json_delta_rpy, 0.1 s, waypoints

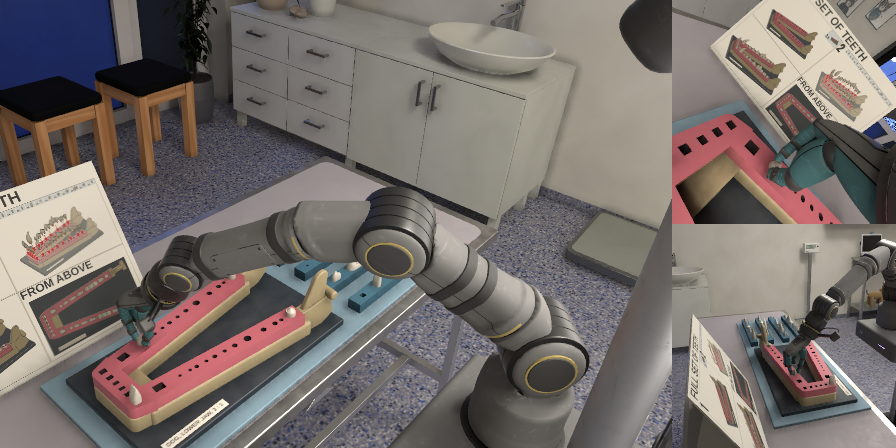R 594 260 900, 0 0 -100, 99 13 0, 3, tips 13 27 104, 14 49 106, 5 37 57. Base. Camera -83 648 1608, 51 -67 -54, -77 -64 7

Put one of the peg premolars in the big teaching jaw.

{"arm": {"position": {"x": -0.9, "y": 0.4, "z": -3.3}, "rotation": {"roll": 0.0, "pitch": 0.0, "yaw": -0.5}, "grip": 0.01, "thumb": {"thumb_x": 0.4, "thumb_y": 5.1, "thumb_z": -1.8}, "index": {"index_x": 0.0, "index_y": -5.8, "index_z": -2.1}, "middle": {"middle_x": 0.0, "middle_y": 0.0, "middle_z": 0.1}}, "base": {"forward": 0.1, "left": -0.3, "turn_left": 0.1}}
